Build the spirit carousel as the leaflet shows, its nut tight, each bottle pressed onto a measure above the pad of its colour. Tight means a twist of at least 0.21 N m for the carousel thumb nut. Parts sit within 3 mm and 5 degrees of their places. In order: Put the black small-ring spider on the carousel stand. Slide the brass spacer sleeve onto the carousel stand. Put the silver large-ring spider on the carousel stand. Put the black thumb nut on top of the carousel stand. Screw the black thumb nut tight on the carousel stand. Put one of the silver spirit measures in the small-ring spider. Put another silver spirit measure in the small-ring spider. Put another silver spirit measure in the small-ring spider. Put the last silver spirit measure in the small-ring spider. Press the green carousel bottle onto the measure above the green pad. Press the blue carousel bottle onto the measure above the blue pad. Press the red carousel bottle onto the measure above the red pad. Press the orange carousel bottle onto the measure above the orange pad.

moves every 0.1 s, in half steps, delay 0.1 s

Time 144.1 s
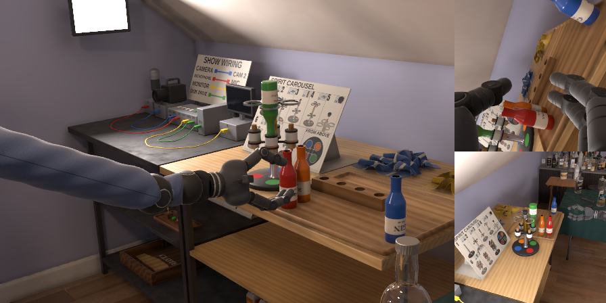C516 R528628627587511548506594467056t500461676i515538678m485539678e375568526

hold
R494492499
hold
hold
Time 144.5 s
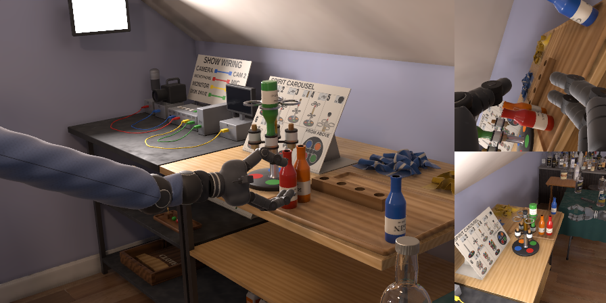C516 R528627627588511547506594468056t500461676i515538678m485539678e374568526

hold
hold
hold
R515502494482506493500
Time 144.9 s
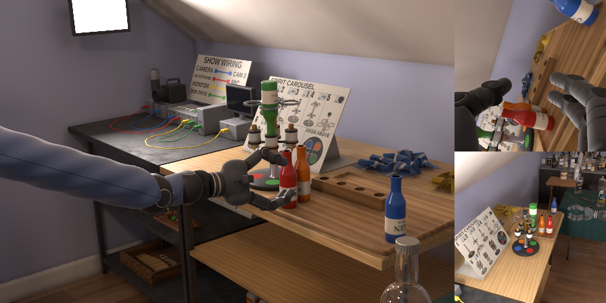C516 R528628627587511547506594468056t500461676i515538678m485539678e375568526

R536510485464514485500t500499500i500501500
R562526479442520479500
R577540470428526477500t500496500i500504500m500504500
R588550467421528481500e573516571
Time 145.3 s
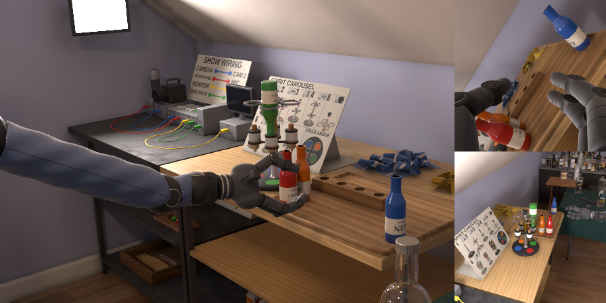C516 R540633622594513531511575435058t500459676i515540678m485539678e383568534

R589558466420530487500t500496500i500504500m500504500
R586556468417530492500t500495500i500505500m500505500
R585550474416530498500
R589536479428526501500i500503500m500503500
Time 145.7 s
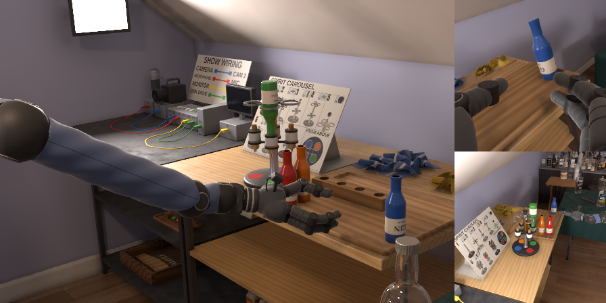C516 R559646615599517504499526403069t500454676i515545678m485545678e399570551

R590528483445522503500
R576520485468514504500
R558508491487508502500
R530500493496504501500
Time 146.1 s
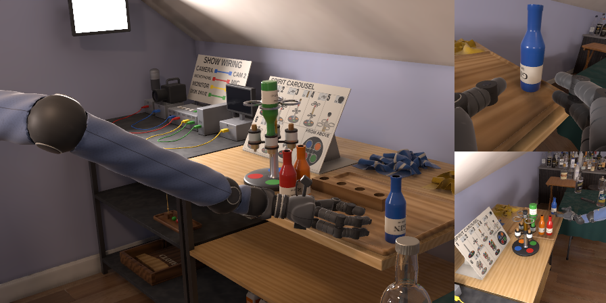C516 R576651611598517490490500401071t500453676i515546678m485546678e409573568

R509496498
hold
hold
hold
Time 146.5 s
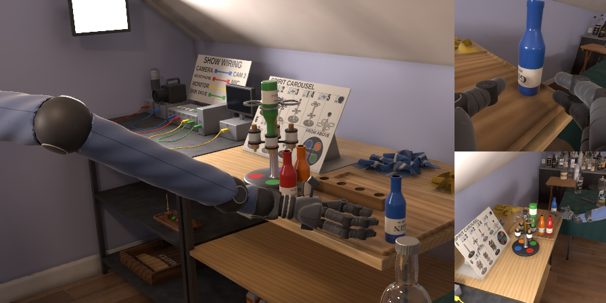C516 R577651611598517489489499401071t500453676i515546678m485546678e410574570

hold
R499494498
R499494498
hold
hold
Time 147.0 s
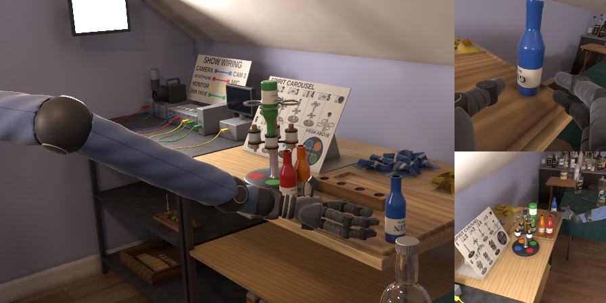C516 R578651611598517489489499401071t500453676i515546678m485546678e410574570

R508498504
R519502506
R530504503
R533502498
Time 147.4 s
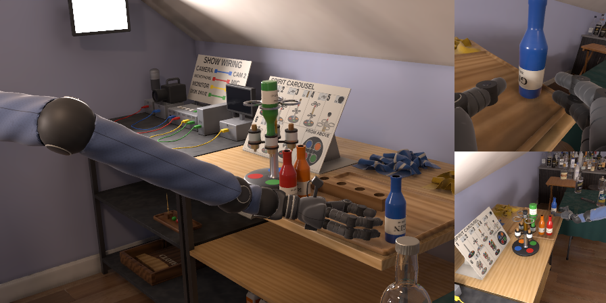C516 R582652611598517489489499401071t500453676i515546678m485546678e412576573

R535502496
R535500496
R530500497
R523500498t500504500i500496500m500496500
